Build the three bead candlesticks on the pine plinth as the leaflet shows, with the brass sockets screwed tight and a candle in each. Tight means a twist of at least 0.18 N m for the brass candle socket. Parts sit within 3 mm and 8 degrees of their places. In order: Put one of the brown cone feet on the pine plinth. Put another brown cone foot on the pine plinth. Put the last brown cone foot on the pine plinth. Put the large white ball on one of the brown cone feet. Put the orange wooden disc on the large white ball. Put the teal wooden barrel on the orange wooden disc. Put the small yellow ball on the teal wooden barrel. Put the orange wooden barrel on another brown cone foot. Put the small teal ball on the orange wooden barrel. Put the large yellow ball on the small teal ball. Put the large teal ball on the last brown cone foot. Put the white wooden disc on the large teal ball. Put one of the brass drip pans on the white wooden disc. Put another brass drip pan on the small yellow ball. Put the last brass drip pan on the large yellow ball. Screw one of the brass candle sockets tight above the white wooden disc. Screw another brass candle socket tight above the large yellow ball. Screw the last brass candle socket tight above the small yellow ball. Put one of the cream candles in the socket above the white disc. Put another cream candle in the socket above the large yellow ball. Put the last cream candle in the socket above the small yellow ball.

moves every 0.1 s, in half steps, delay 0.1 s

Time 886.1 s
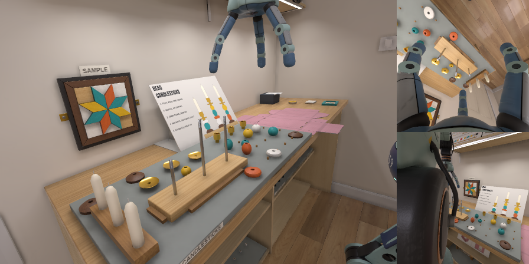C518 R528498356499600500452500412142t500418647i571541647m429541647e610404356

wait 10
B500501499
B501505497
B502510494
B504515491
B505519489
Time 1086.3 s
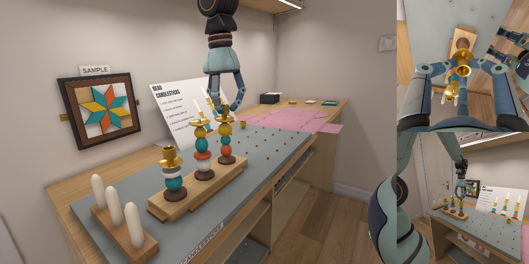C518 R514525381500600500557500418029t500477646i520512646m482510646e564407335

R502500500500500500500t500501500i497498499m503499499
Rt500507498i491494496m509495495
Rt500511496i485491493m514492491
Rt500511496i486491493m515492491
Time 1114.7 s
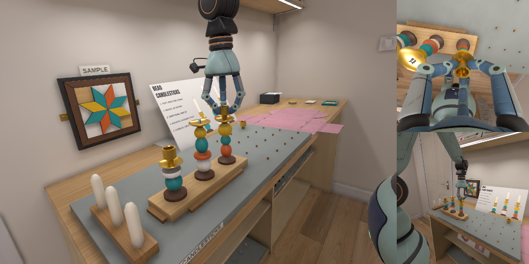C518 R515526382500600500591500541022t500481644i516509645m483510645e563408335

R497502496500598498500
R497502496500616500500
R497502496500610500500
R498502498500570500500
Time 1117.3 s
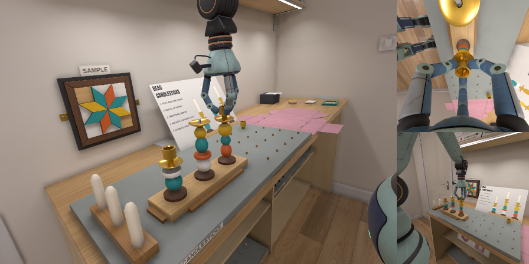C518 R515526381500600500466500594026t500479645i518510645m481511645e563408335

R500500500500382500500t500502500i498497499m504500499
R500500498500380500500
R500500500500390500500t500499501i498499500m503499499
R500502500500432500500t500505498i491496496m510494495
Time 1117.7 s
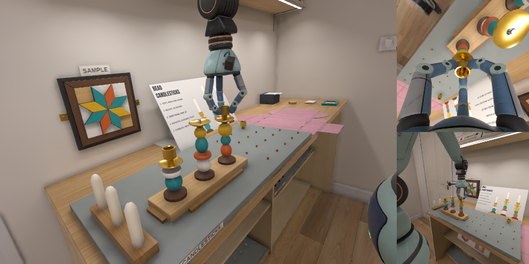C518 R515526381500600500405500532026t500479645i518509645m482511645e563408335

Rt500512495i483491491m518489491
Rm517490491
Rt500508496i488493494m513493494
R500500500500500500500m513494494
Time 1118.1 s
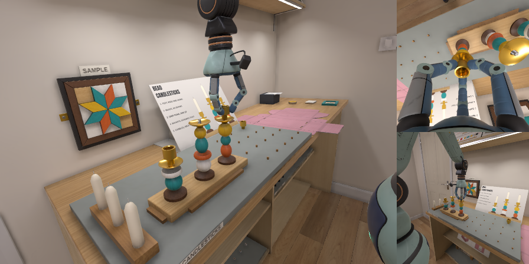C518 R514526381500600500400500502023t500480645i516509644m483509645e563408335

hold
R500502500500508500500
R500502500500550500500
R500502500500592500500
R500502498500614500500t500510496i486493493m514491493
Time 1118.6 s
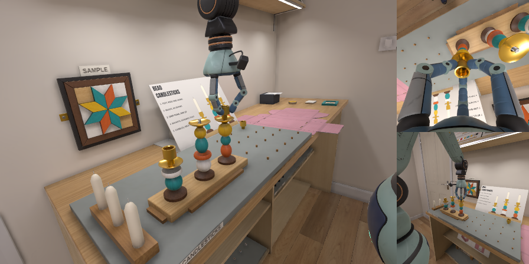C518 R514526381500600500402500518023t500480644i517508644m484510645e563408335

R500502498500618500500t500512494i483492491m516490491
R500502498500616498500t500514494i481491490m518489490
R500502498500610498500
R500502498500568500500t500513494
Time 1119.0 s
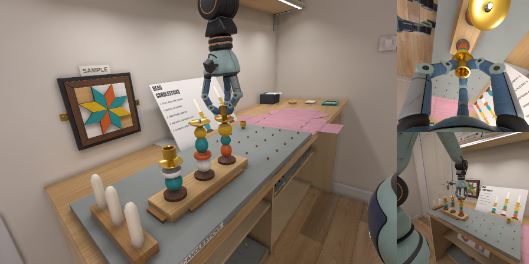C518 R515526381500600500450500586023t500480644i517508644m484510645e563408336

R500502498500524500500m518488489
hold
hold
R500502498500528500500
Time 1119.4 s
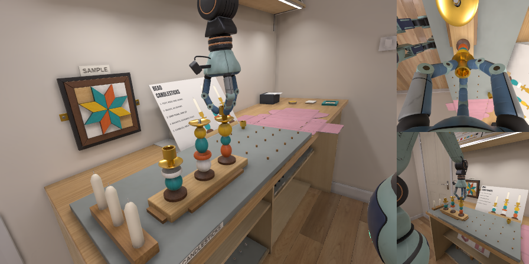C518 R515526381500600500479500598022t500481644i517508644m484511645e563408336

R500502498500556500500
R500502498500568500500
R500502498500564500500
R500502498500540500500
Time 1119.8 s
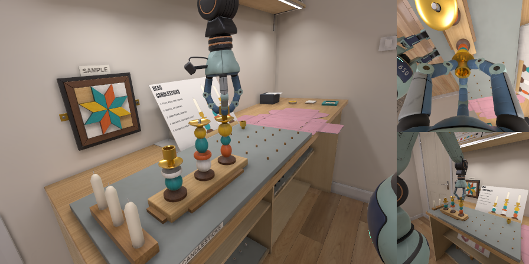C518 R515526381500600500512500599022t500481644i517508644m484511645e563408336

hold
hold
R498502498500528500500
R498502498500558500500
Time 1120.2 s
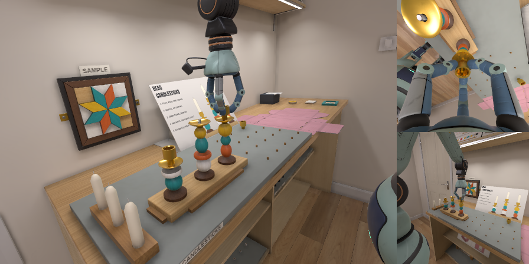C518 R515526382500600500530500595022t500481644i517508644m484511645e563408336

R500502498500568500500
R500502498500562500500
R498502498500540500500
hold
